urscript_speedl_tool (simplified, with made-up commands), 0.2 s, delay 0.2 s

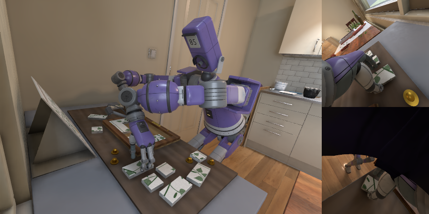R -163 339 978, 0 100 0, 92 0 -39, 56, tips 15 11 124, 24 82 125, 6 83 125, -10 40 66. L -37 340 444, 0 100 0, -65 0 76, 56, tips 15 -11 124, 24 -82 126, 6 -83 125, -10 -40 66. Base. Camera 383, 3 30 95, 99 -11 0

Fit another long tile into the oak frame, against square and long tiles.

right: speedl(in_tool([0.000, 0.000, 0.000, 0.00, 0.00, 0.00]), a=5)
right: rq_move(106)
right: set_thumb([0.000, 0.000, 0.000])
right: set_index([0.000, 0.000, 0.000])
right: set_middle([0.000, 0.000, 0.000])
right: set_ring([0.000, 0.000, 0.000])
left: speedl(in_tool([-0.001, 0.004, 0.025, 0.00, 0.00, 0.00]), a=5)
left: rq_move(106)
left: set_thumb([0.000, 0.000, 0.000])
left: set_index([0.000, 0.000, 0.000])
left: set_middle([0.000, 0.000, 0.000])
left: set_ring([0.000, 0.000, 0.000])
set_base([0.000, 0.000, 0.00])
